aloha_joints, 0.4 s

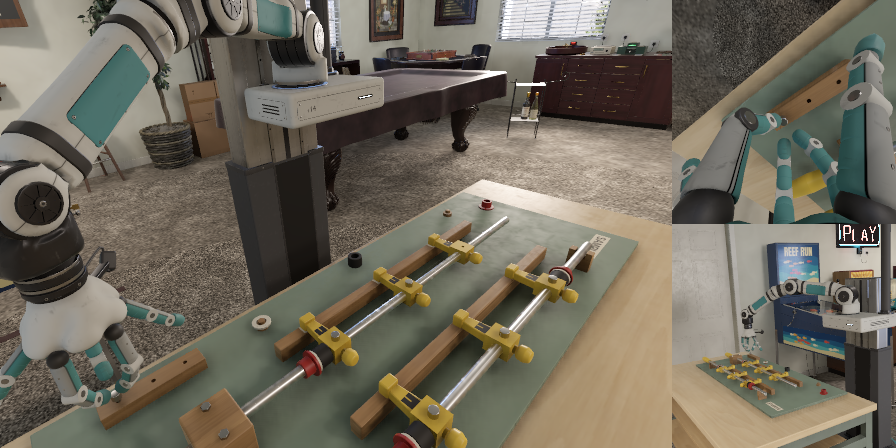R joints 60 73 48 0 59 -60, 422 -617 76, 0 1 -100, 100 0 0, 22, tips 0 -19 147, 105 -34 136, 11 16 147, -11 16 147, -113 -37 129. Torso joints 771. Base. Camera 865 -600 452, -67 58 -47, 67 74 -6
[1.042, 1.273, 0.839, 0.004, 1.037, -1.045, 0.14, 0.000, -0.019, 0.147, 0.105, -0.034, 0.136, 0.011, 0.016, 0.147, -0.011, 0.016, 0.147, -0.113, -0.037, 0.129, 0.771, 0.000, 0.000, 0.000]

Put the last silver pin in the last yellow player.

[1.049, 1.298, 0.792, 0.001, 1.054, -1.050, 0.14, 0.000, -0.019, 0.147, 0.109, -0.035, 0.131, 0.012, 0.015, 0.147, -0.012, 0.016, 0.146, -0.112, -0.037, 0.129, 0.771, 0.000, 0.000, 0.000]
